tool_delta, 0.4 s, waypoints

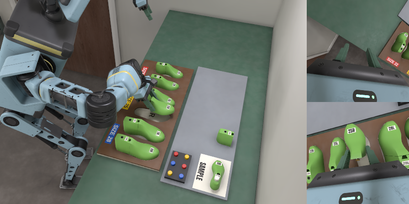R 2 1023 904, 48 87 -15, -31 0 -95, 47. L -19 911 1445, 42 91 2, 4 0 -100, 53. Base. Camera 1099, 0 74 67, 100 0 0

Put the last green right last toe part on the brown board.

R477515509500500499487 L500500500 B500500500
